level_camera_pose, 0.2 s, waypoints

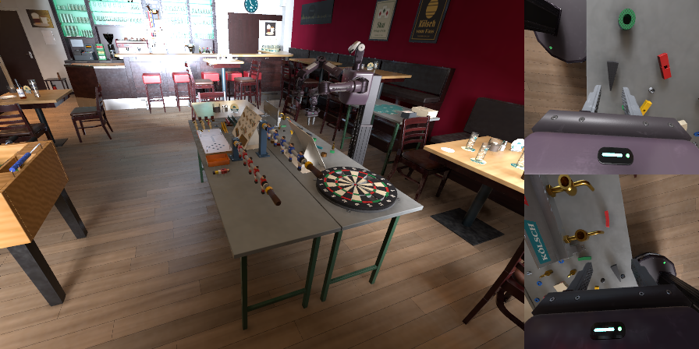R 366 602 2568, -4 98 19, 98 0 22, 71. L 478 730 2278, 0 100 0, -93 0 -37, 38. Base. Camera 852, 1 50 87, 100 -2 0
R591651892496598519598500522071 L620682819500600500407500463038 B500500500

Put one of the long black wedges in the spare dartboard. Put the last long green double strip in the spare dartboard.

R585658889496598519598500522071 L620684819500600500408500462038
